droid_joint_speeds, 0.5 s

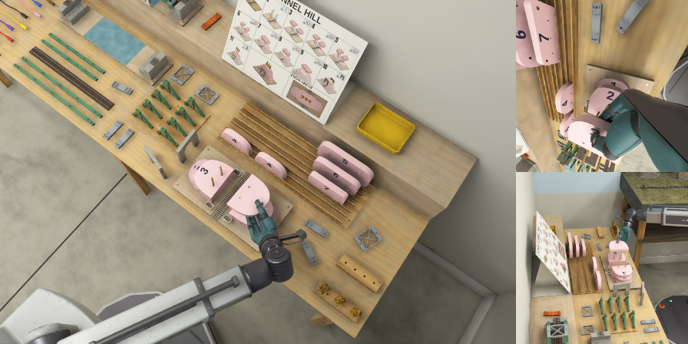R joints 23 81 80 51 -79 82, 666 -56 128, 45 89 -6, 4 -8 -100, 15, tips 16 31 122, 21 62 123, 5 61 123, -13 60 119, -27 59 108. Torso joints 693. Base. Camera 381 -296 1386, 27 23 -93, 66 -76 0

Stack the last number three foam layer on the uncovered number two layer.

[-0.03, -0.09, 0.013, -0.11, 0.09, -0.02, 0.63, -0.001, -0.019, 0.001, 0.000, 0.022, 0.001, -0.002, 0.021, 0.000, 0.000, 0.024, 0.000, 0.000, 0.029, 0.000, 0.000, 0.000, 0.000, 0.000]
